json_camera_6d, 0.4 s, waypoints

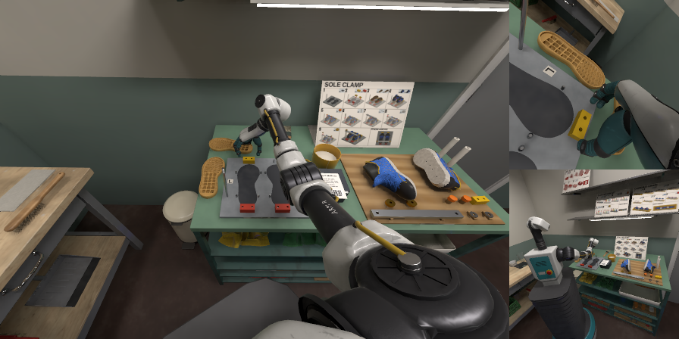R -25 -71 804, -3 69 73, -100 -2 -2, 64, tips 15 7 124, 24 86 125, 7 86 125, -10 40 66, -21 39 59. Base. Head -30 45. Camera 604, 1 -68 -73
{"arm": {"position": [-0.025, -0.071, 0.804], "rotation": [0.002, 0.727, -0.687, -1.000, -0.020, -0.023], "gripper": 0.064, "thumb": [0.015, 0.007, 0.124], "index": [0.024, 0.086, 0.125], "middle": [0.007, 0.086, 0.125], "ring": [-0.010, 0.040, 0.066], "little": [-0.021, 0.039, 0.059]}, "base": [0.000, 0.000, 0.000], "head": [-0.524, 0.785]}

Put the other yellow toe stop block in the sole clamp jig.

{"arm": {"position": [-0.024, -0.113, 0.760], "rotation": [0.001, 0.728, -0.685, -1.000, -0.020, -0.023], "gripper": 0.064, "thumb": [0.015, 0.007, 0.124], "index": [0.024, 0.086, 0.125], "middle": [0.007, 0.086, 0.126], "ring": [-0.010, 0.040, 0.066], "little": [-0.021, 0.039, 0.059]}, "base": [0.000, 0.000, 0.000], "head": [-0.522, 0.784]}
